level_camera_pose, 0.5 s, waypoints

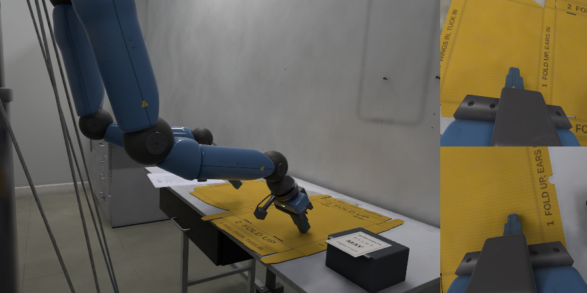R 245 346 848, 49 81 31, 53 0 -85, 0. L 73 305 1111, 57 74 35, 52 0 -85, 0. Base. Camera 1087, 1 15 99, 100 -4 0
R561587462549581531553500415000 L518576528557574535552500415000 B500500500

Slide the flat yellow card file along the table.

R561588462549582531553500415000 L523586523557574535553500415000
